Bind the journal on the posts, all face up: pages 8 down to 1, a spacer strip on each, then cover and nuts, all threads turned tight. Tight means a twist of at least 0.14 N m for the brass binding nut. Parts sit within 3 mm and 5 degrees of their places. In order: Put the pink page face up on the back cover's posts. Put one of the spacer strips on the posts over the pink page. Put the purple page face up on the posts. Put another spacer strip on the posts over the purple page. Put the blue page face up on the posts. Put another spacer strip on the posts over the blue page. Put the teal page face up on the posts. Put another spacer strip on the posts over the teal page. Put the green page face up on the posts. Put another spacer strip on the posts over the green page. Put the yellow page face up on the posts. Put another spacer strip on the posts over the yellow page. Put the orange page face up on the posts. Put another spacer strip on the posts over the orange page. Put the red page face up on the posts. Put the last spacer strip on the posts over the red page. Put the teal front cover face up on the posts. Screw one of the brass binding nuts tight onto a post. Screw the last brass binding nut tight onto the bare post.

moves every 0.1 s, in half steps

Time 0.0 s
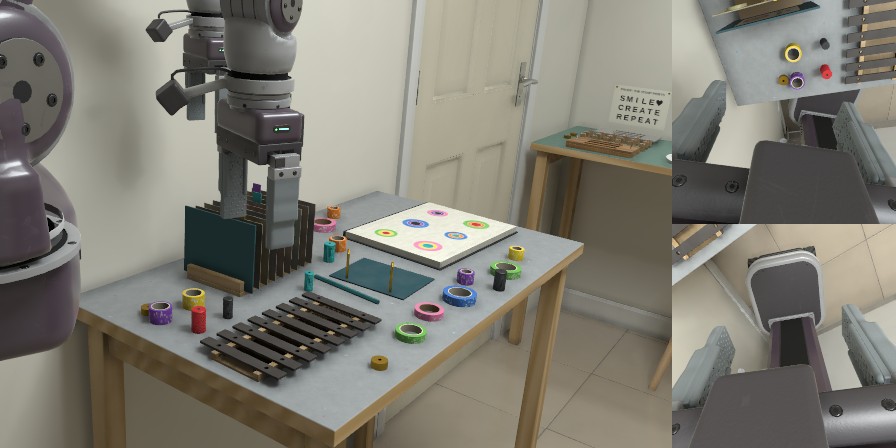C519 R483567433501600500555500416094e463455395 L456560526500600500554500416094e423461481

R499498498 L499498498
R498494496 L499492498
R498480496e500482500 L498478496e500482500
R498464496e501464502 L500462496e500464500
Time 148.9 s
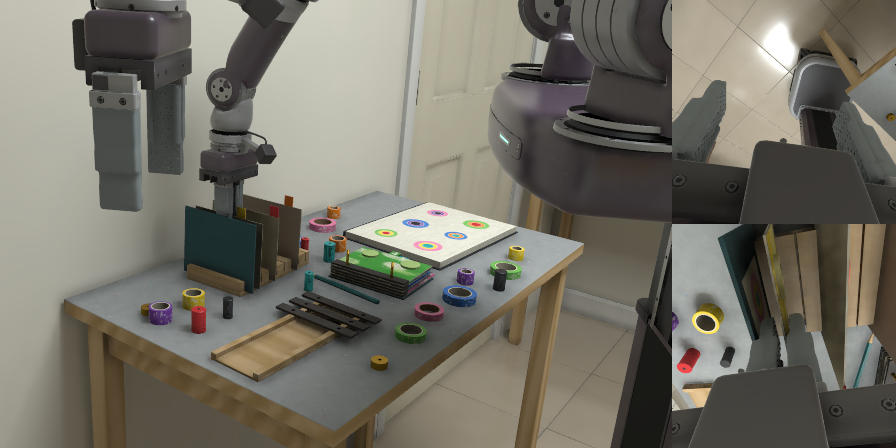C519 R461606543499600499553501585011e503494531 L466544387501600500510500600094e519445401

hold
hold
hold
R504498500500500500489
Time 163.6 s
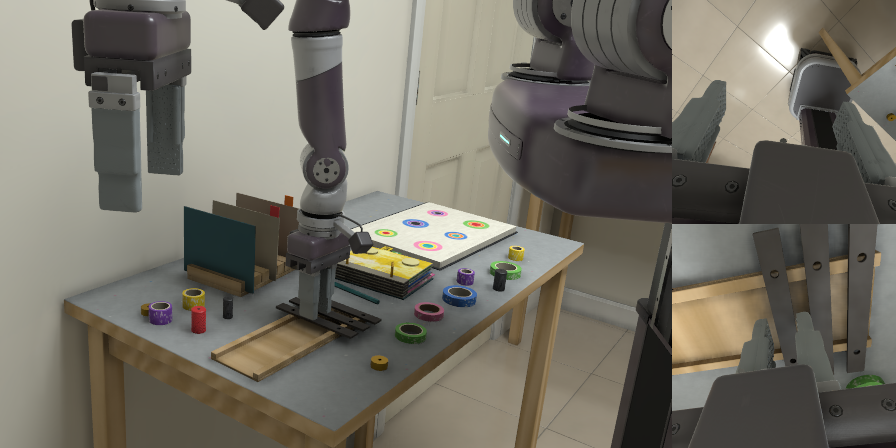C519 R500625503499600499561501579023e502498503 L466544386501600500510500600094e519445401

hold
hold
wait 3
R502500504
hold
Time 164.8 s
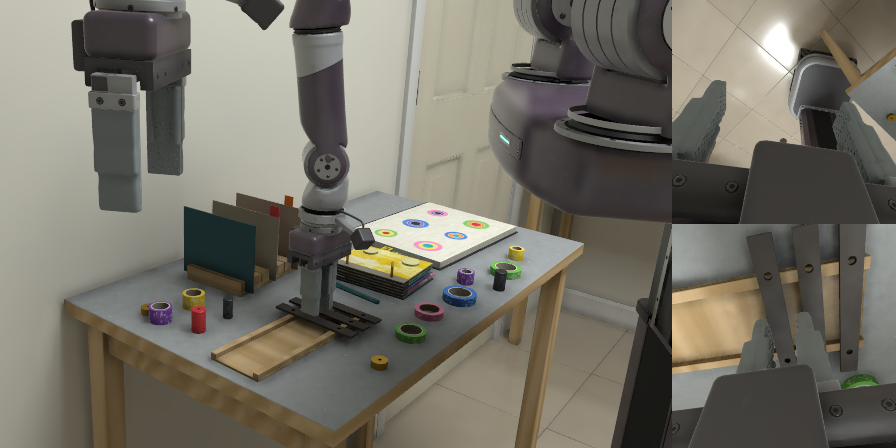C519 R501624505500600499561501579023e502497505 L465544386501600500510500600094e519445401

R538488557
R543496564
R541506558502500499500
R530512541
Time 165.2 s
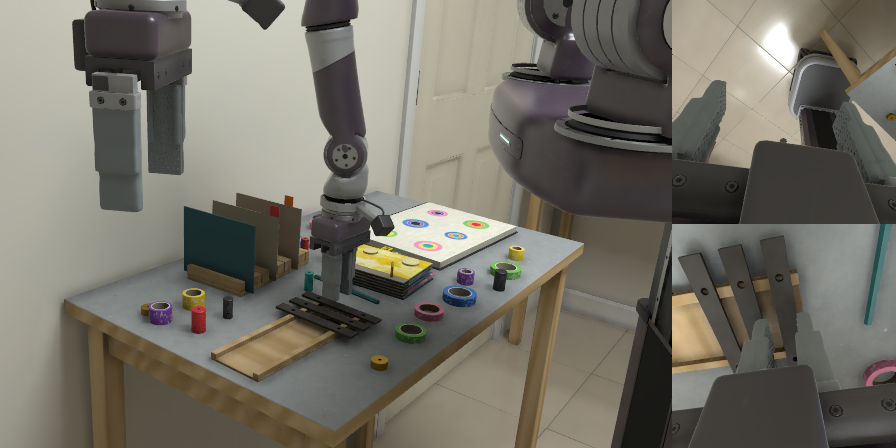C519 R509623517500600499561501579023e504496518 L466544387501600500510500600094e519445401

R516512521500500500500
R505508506
R503502501
hold
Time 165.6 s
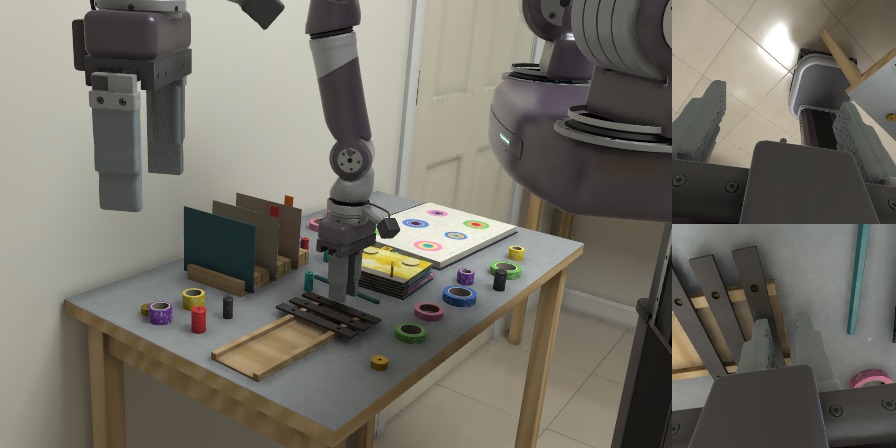C519 R511625520500600499561501579023e504499522 L465544386501600500510500600094e519445401

hold
R501494497
R499490494
R497492488
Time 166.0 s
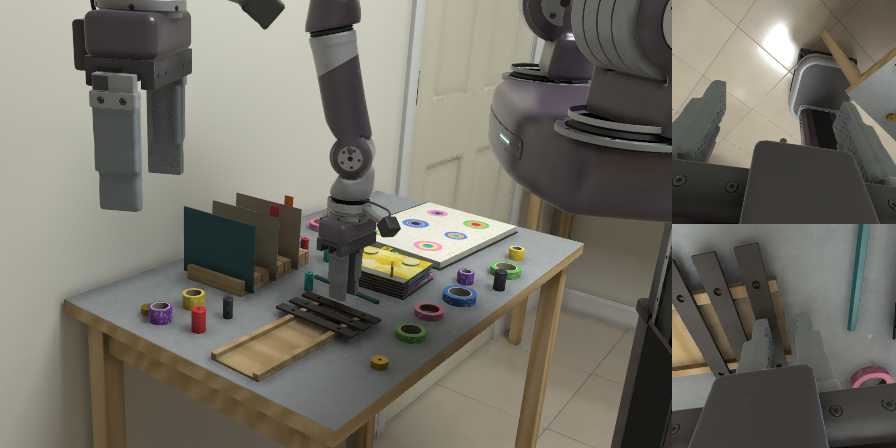C519 R511624519500600499561501579023e504498521 L466544386501600500510500600094e519445401

R496498482500502500500
R496504482
R497506488
R499504494
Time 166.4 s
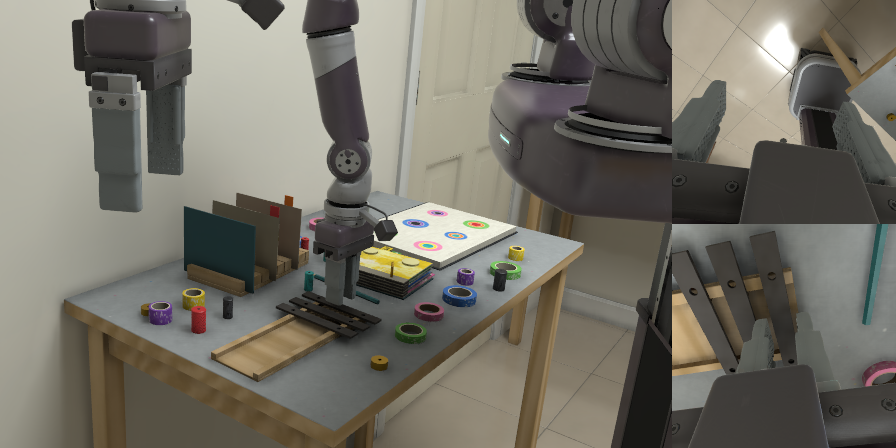C519 R509625516500600500562500579023e504498517 L466544386501600500510500600094e519445401

hold
hold
hold
R503500501
R503502501
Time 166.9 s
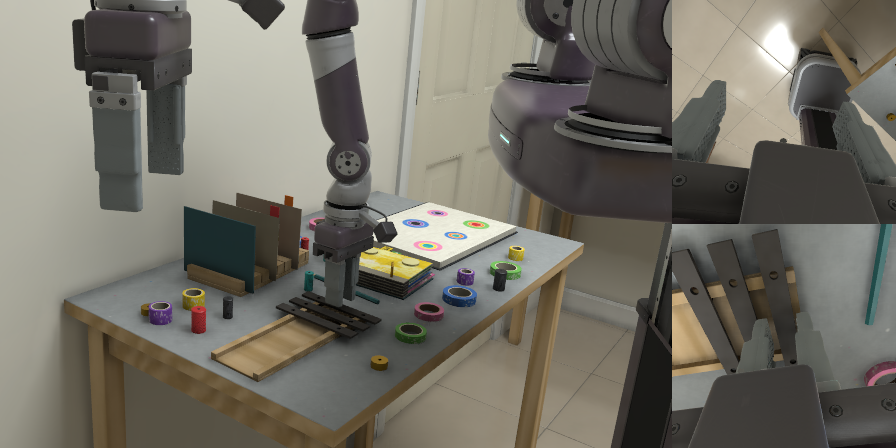C519 R509625516500600499562501579023e504499517 L466544386501600500510500600094e519445401

R503506501501498502500
R503508501
R501508502
R501508502
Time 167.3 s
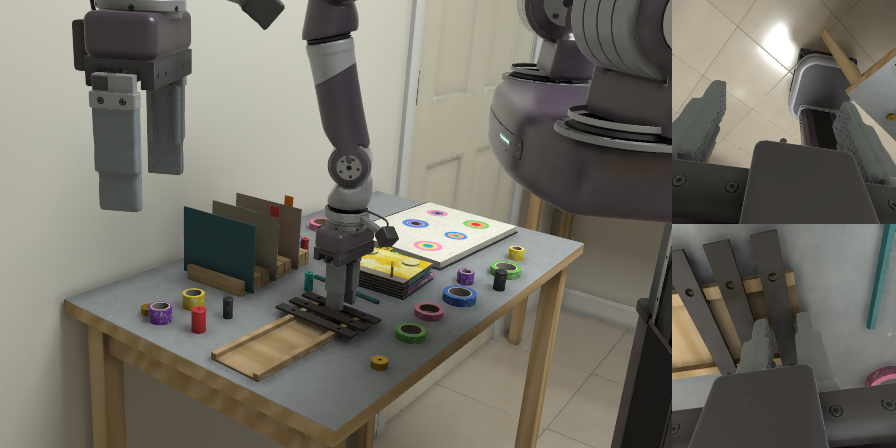C519 R510627516499600500561501579023e503500517 L466544386501600500510500600094e519445401

R503508501
R503506501
hold
R500500500
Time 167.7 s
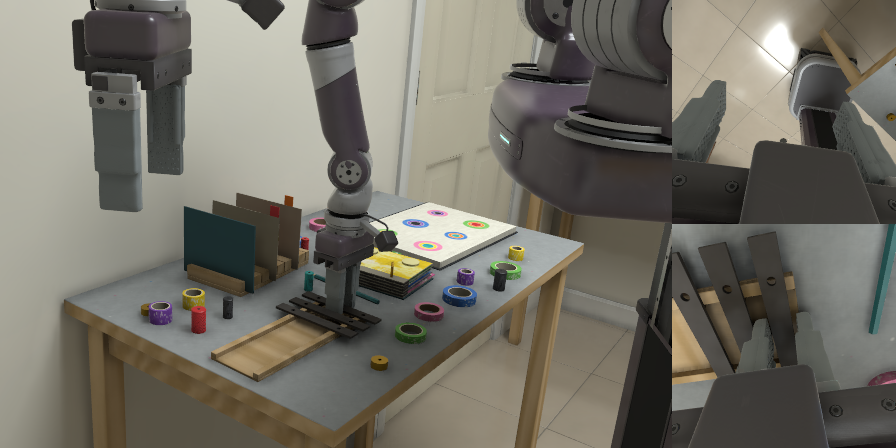C519 R510629516499600500561501579023e503502517 L466544386501600500510500600094e519445401

R502500499500500500477
hold
hold
hold
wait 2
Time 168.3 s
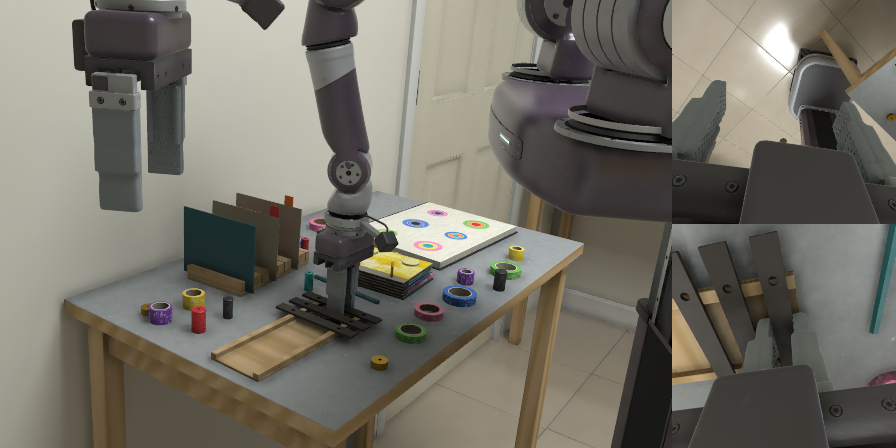C519 R510629516499600500561501579017e503502516 L466544386501600500510500600094e519445401

R502488504
R503476507
R512468521500498500500
R521464539500496500500
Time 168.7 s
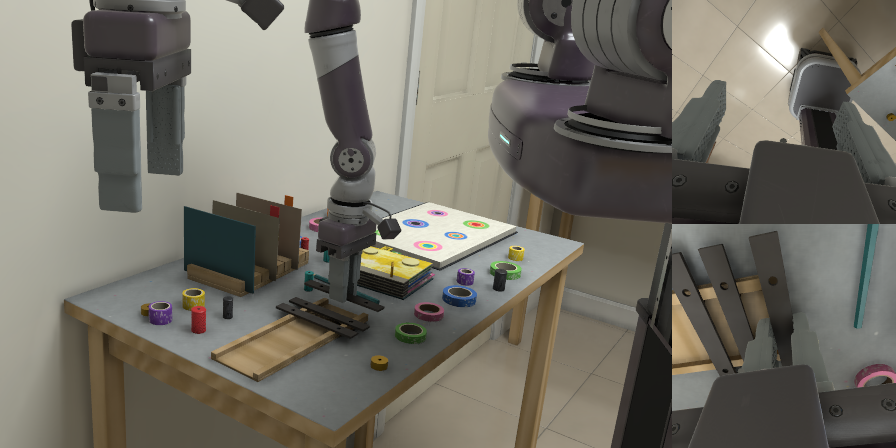C519 R511623519499600500560501580017e504498519 L465544386501600500510500600094e519445401

R531460561499496498500
R537460580499496498500
R541466587502494499500
R538472586502494499500
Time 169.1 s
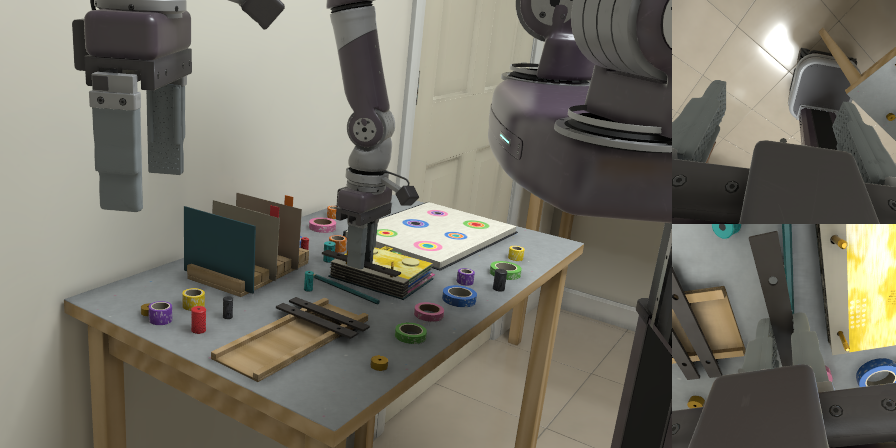C519 R518616536499600499557501582017e511490537 L466544387501600500510500600094e519445401

R530486570502496499500
R522496552502496499500
R513504532
R505508515
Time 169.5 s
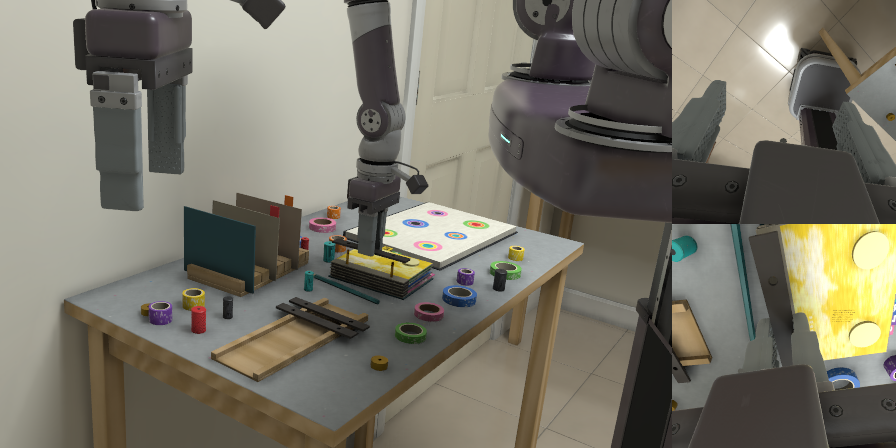C519 R522615546499600500555501584017e518488549 L466544387501600500510500600094e519445401

R503504505
hold
hold
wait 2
R502500499500498500500
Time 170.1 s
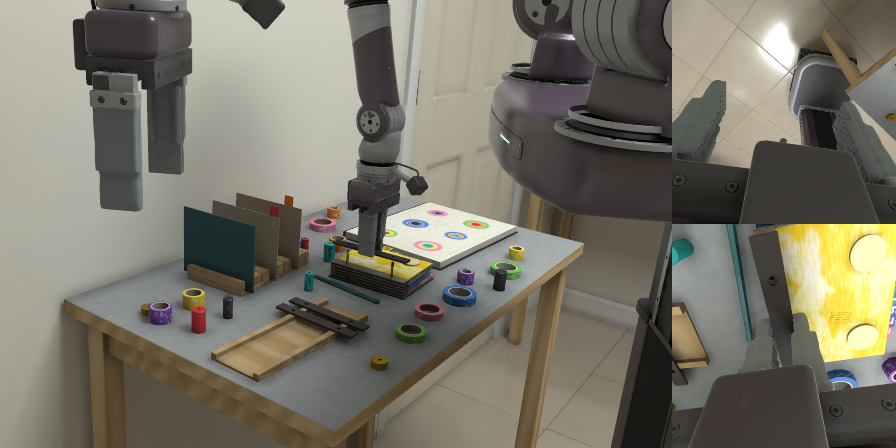C519 R522616547499600500555500584017e518489550 L466544387501600500510500600094e519445401

R502502499
R502502499
R502504499
R501506497500498500500
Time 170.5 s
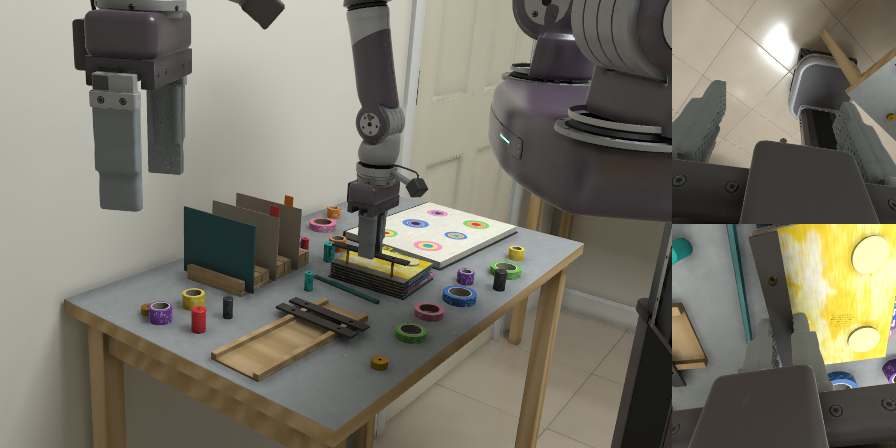C519 R522617546500600500554500584017e518490550 L466544387501600500510500600094e519445401

R501508497
R502508499
R503506501
hold
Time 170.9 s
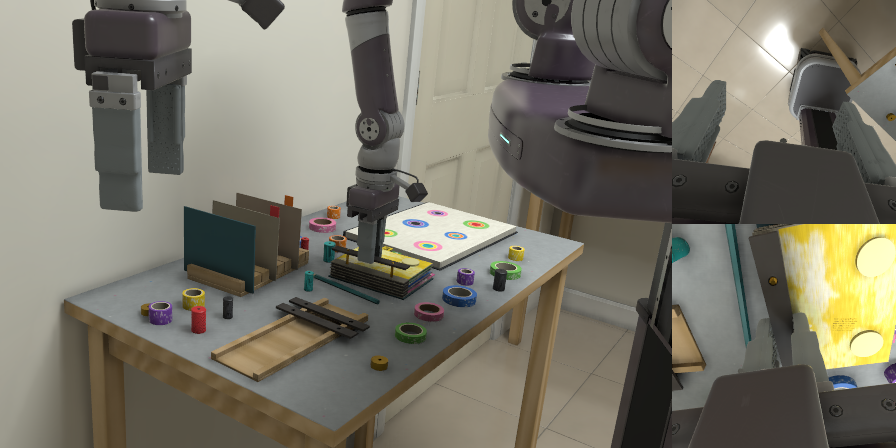C519 R522619546500600500554500584017e517492550 L466544387501600500510500600094e519445401

R502500499
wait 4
R500500500
hold
R502502499
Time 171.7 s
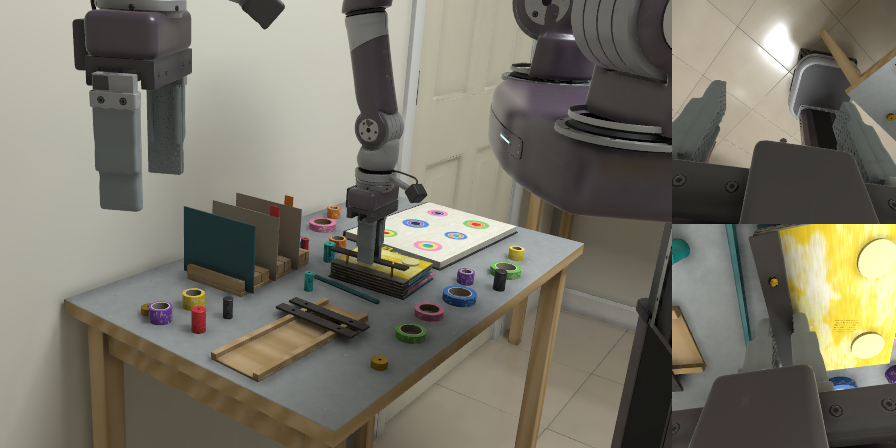C519 R522619546500600500554500584017e517492550 L466544387501600500510500600094e519445401

R502504499
R502498499
hold
hold
hold
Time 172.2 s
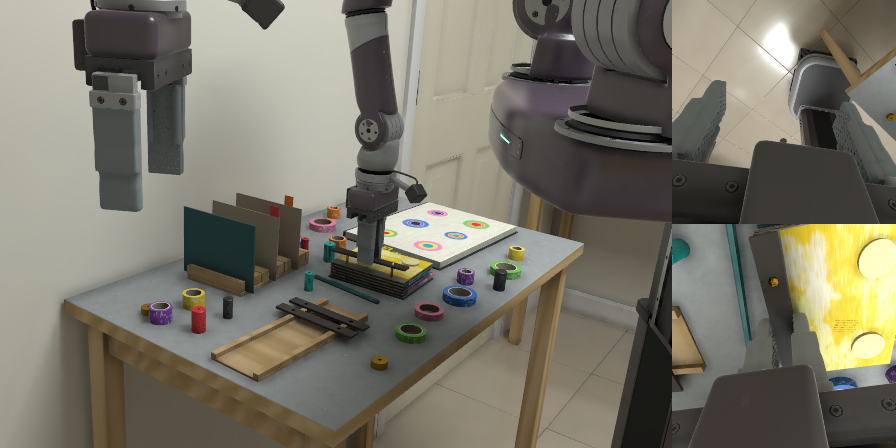C519 R522619546500600500554500584017e517492550 L466544387501600500510500600094e519445401

hold
hold
R502498499500500500510
R502498499501498502500
hold
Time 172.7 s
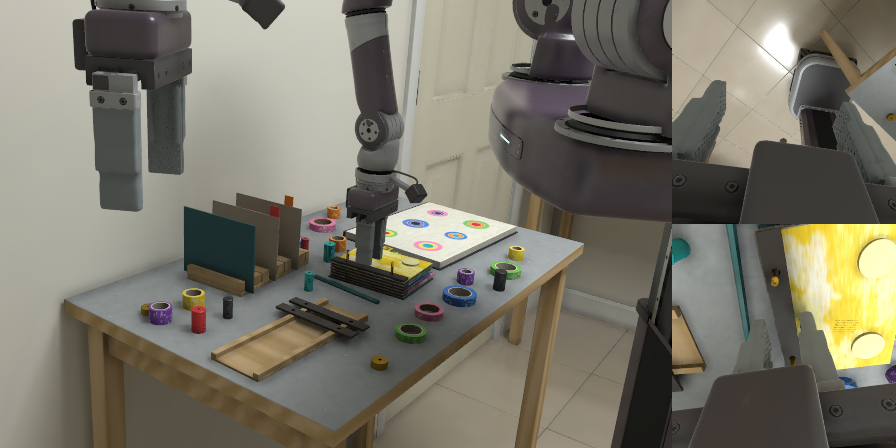C519 R522619546499600500553500585027e517492550 L466544387501600500510500600094e519445401

R502500499
R502502499500498500500
R502504499
R502504499
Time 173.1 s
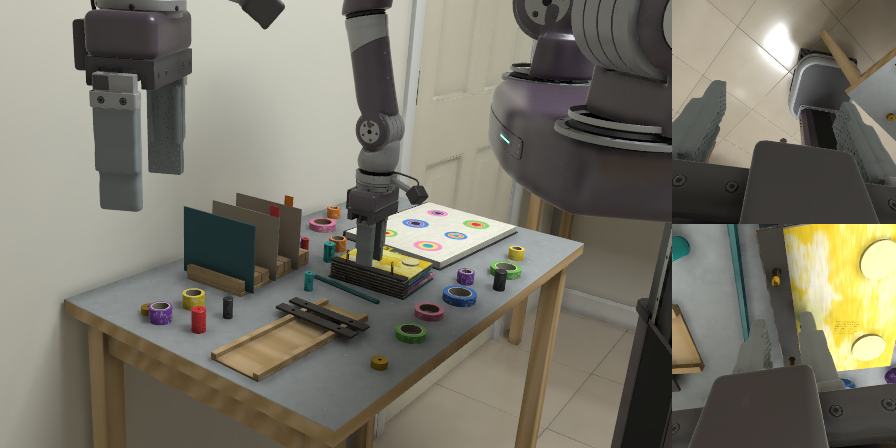C519 R522620546499600500552500585027e517493550 L466544387501600500510500600094e519445401

R502506499
R502508499
R503510501
R503510501
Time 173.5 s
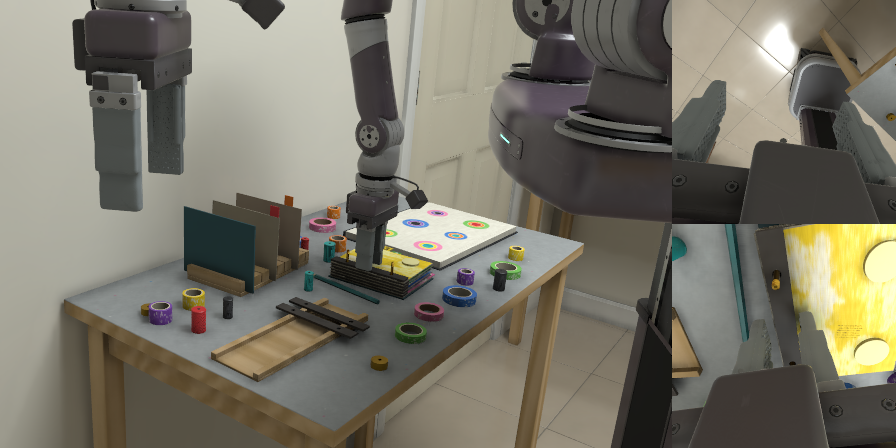C519 R522622546499600500552500585027e517495550 L466544387501600500510500600094e519445401

R502508499
R502506499
hold
hold
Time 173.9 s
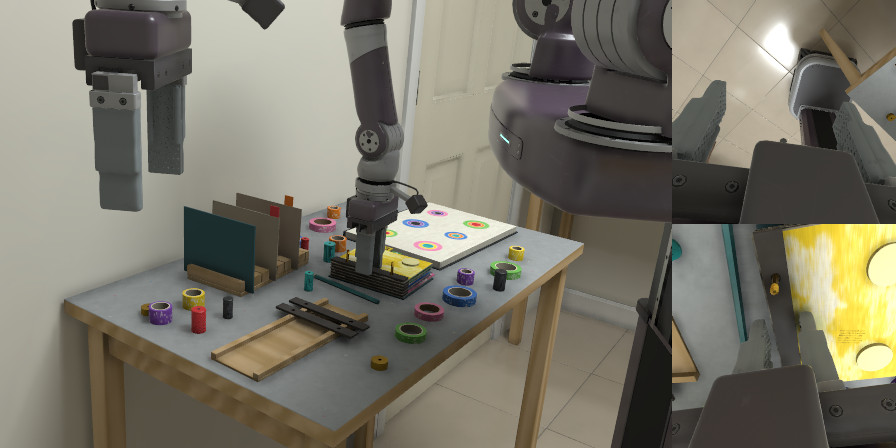C519 R522623546499600500552500585027e517497550 L466544387501600500510500600094e519445401

hold
R498480501
R493460503500500500484
R479438512
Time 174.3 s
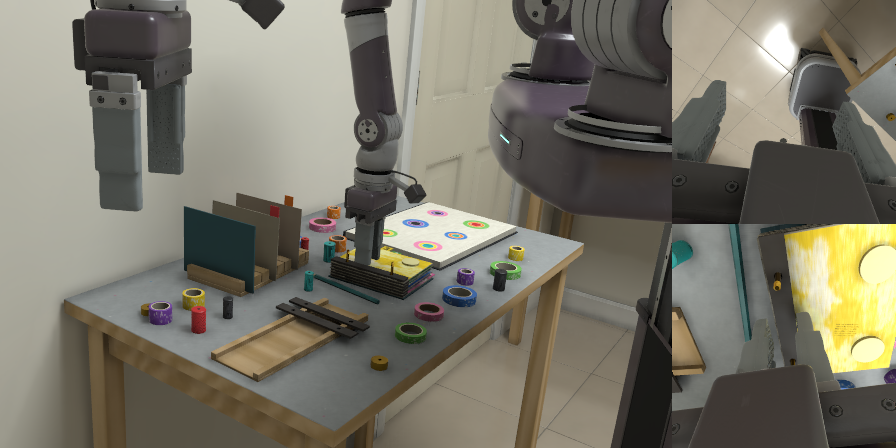C519 R521617547499600500552500585012e517492550 L466544387501600500510500600094e519445401

R463420520
R444412526
R428414534
R416424542
